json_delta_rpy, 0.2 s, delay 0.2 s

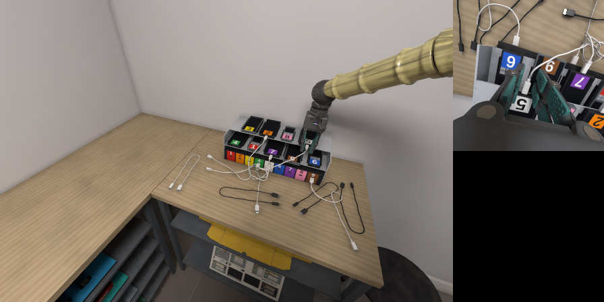R 814 -333 154, -7 4 -100, 38 92 1, 25. Base. Head 1 38. Camera 137 1 648, 79 1 -61, 2 -100 0

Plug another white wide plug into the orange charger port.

{"arm": {"position": {"x": -5.7, "y": 5.0, "z": 24.2}}}
